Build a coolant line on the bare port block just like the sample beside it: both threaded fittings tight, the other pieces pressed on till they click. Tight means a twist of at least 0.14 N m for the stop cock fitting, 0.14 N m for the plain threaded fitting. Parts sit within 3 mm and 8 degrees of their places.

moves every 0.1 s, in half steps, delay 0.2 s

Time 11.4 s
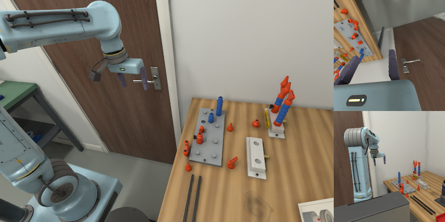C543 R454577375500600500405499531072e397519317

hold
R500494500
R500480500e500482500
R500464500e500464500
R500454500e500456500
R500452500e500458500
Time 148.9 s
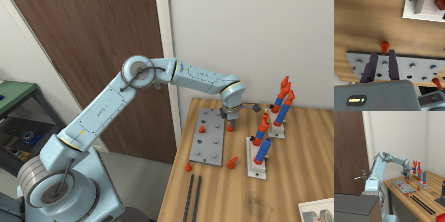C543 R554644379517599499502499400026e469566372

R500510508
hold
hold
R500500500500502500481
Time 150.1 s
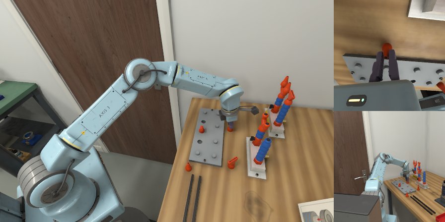C543 R554645380517599499502499400012e469567373

R510400482
R517396471500498500500
R520400459
R524406448500498500500
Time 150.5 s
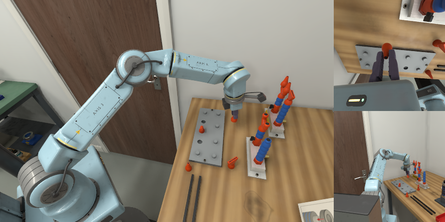C543 R556624376517599500504499400012e468557367

R529414439500496500500
R535422428
R536436424500498502500
R535458430
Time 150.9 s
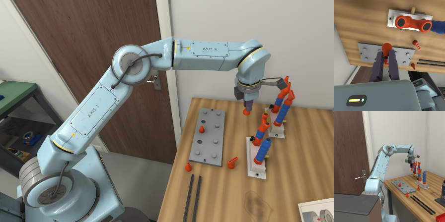C543 R562605363517598500506499400012e472551356

R528480441
R516496467
hold
hold
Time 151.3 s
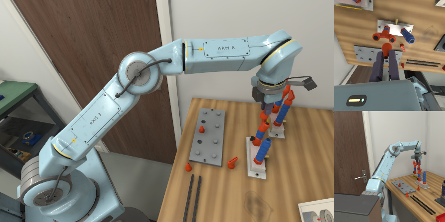C543 R568599351517599500507499400012e478552347

hold
hold
R504506493
R509514486
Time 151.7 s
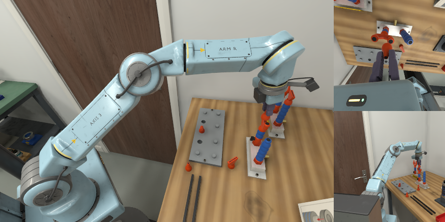C543 R568599351517599500507499400012e478552347

R510518484
R506518491
R503512497
R500508498
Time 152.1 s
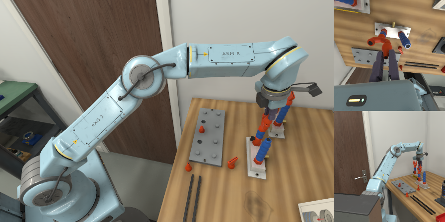C543 R570602348517599500507499400012e480553346

R500508500
R500508500
R500512500
R500512500
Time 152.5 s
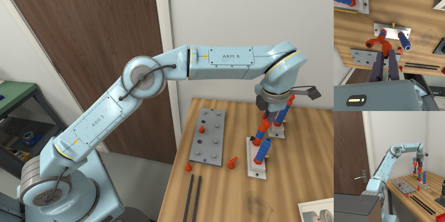C543 R570604348517599500507499400012e480554346

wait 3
R500502500
hold
R500504500
R500508500
